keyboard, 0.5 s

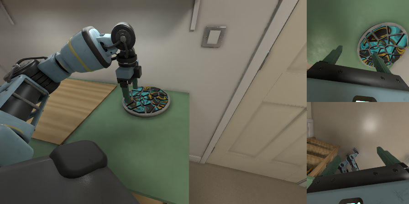R 459 281 -254, -1 100 0, 34 0 -94, 110. L -90 270 410, 0 100 1, 17 -1 98, 90. Base. Head 40 38. Camera 423, 0 61 79, 100 0 0

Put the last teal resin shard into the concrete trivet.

L> a1 r15 s109 e20
